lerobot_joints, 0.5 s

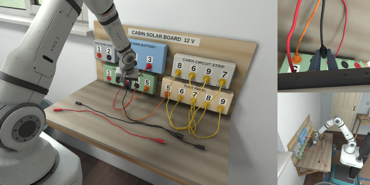R joints -5 34 109 34 18 -54, 647 87 103, 36 20 -91, -48 88 1, 15. Torso joints 543. Camera -70 -435 547, 75 47 -48, 55 -83 6
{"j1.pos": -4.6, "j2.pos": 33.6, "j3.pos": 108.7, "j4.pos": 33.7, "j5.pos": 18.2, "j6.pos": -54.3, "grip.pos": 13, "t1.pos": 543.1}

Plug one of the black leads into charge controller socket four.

{"j1.pos": -7.4, "j2.pos": 42.9, "j3.pos": 97.3, "j4.pos": 5.2, "j5.pos": 15.4, "j6.pos": -7.4, "grip.pos": 0, "t1.pos": 543.1}
